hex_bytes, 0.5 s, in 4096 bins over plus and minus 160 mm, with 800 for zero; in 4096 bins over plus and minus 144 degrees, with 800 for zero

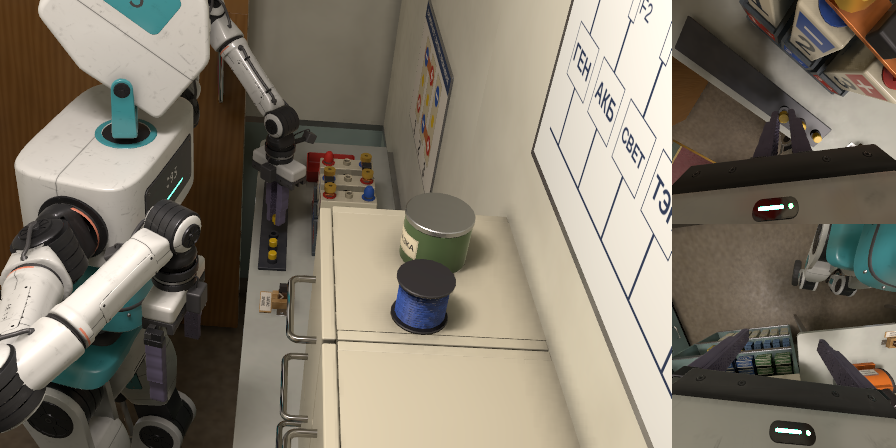R -158 965 938, 0 100 0, 23 0 97, 128. L -33 1189 1644, 0 100 0, 75 0 -67, 17. Base. Camera 1253, 5 59 81, 100 -9 0

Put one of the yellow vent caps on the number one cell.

800800800800800800000B3180331380180060EFFF800800800
